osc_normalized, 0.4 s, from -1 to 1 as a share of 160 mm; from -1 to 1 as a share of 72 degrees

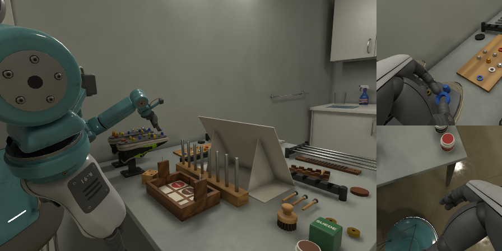R 412 -6 235, -72 23 -65, 69 19 -70, 96, tips 15 -12 123, 21 106 124, 4 106 125. L 103 735 194, 31 23 -92, 59 -81 0, 8, tips 18 -31 106, 18 -62 108, 6 -45 63. Base. Camera 661 -188 416, -39 90 -18, 92 39 -4

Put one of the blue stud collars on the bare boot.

[0.000, 0.000, 0.000, 0.000, 0.000, 0.000, -1.00, 0.000, 0.000, 0.000, 0.000, 0.000, 0.000, 0.000, 0.000, 0.000, -0.017, -0.014, -0.101, -0.056, 0.090, 0.007, 1.00, 0.000, 0.000, 0.000, 0.000, 0.000, 0.000, 0.000, 0.000, 0.000, 0.000, 0.000, 0.000]
